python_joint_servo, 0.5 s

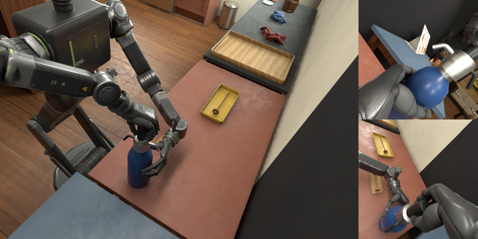R joints 145 42 -146 120 105 -28 23, 429 -152 309, 0 0 -100, 77 64 0, 23, tips 14 27 124, 21 66 126, 4 64 124, -13 60 121, -27 62 109. L joints 36 2 -41 59 111 -60 -5, 431 -148 139, -64 -76 -9, -77 64 -1, 84, tips 15 1 124, 21 -98 125, 5 -98 126, -13 -99 121, -27 -95 107. Torso joints 354. Base. Camera 691 -581 918, -22 65 -72, 87 47 15
right.servo_j([2.537, 0.725, -2.541, 2.091, 1.824, -0.483, 0.407])
right.gripper.move(0.023)
right.move_thumb(0.014, 0.027, 0.124)
right.move_index(0.021, 0.066, 0.126)
right.move_middle(0.004, 0.064, 0.124)
right.move_ring(-0.013, 0.060, 0.121)
right.move_little(-0.027, 0.062, 0.109)
left.servo_j([0.635, 0.042, -0.708, 1.025, 1.943, -1.053, -0.088])
left.gripper.move(0.084)
left.move_thumb(0.015, 0.001, 0.124)
left.move_index(0.021, -0.098, 0.125)
left.move_middle(0.005, -0.098, 0.126)
left.move_ring(-0.013, -0.099, 0.121)
left.move_little(-0.027, -0.095, 0.107)
torso.move(0.354)
base.move(0.000, 0.000, 0.000)

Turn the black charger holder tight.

right.servo_j([2.444, 0.632, -2.333, 2.193, 1.327, -0.989, 1.601])
right.gripper.move(0.008)
right.move_thumb(0.020, 0.045, 0.119)
right.move_index(0.020, 0.055, 0.123)
right.move_middle(0.004, 0.061, 0.123)
left.servo_j([0.635, 0.039, -0.709, 1.024, 1.942, -1.049, -0.085])
left.gripper.move(0.069)
left.move_thumb(0.016, -0.046, 0.118)
left.move_index(0.020, -0.077, 0.127)
left.move_middle(0.005, -0.085, 0.126)
left.move_ring(-0.012, -0.092, 0.122)
left.move_little(-0.028, -0.094, 0.107)
